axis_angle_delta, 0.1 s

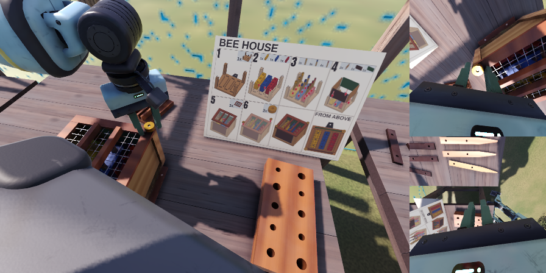R 440 -366 301, 0 0 -100, -86 -51 0, 14. L 376 289 162, 0 -1 -100, -86 52 -1, 33. Base. Head 29 51. Camera 189 36 481, 55 30 -78, 48 -88 0

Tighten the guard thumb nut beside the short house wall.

right position: 0.0 0.0 0.0
left rotation: 0.00 0.00 1.00 26.5
base: 0.0 0.0 0.0
